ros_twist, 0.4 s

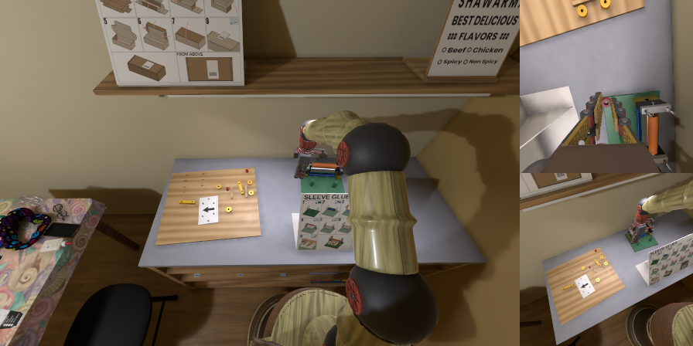R 669 149 171, 3 1 -100, 100 8 3, 16. Base. Camera 53 211 932, 60 14 -79, 22 -98 0

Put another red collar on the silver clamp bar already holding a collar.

twist: {linear: {x: 0.164, y: -0.175, z: 0.003}, angular: {x: -0.01, y: -0.01, z: 0.00}}
gripper: {position: 0.000}
cmd_vel: {linear: {x: 0.000, y: 0.000}, angular: {z: 0.000}}
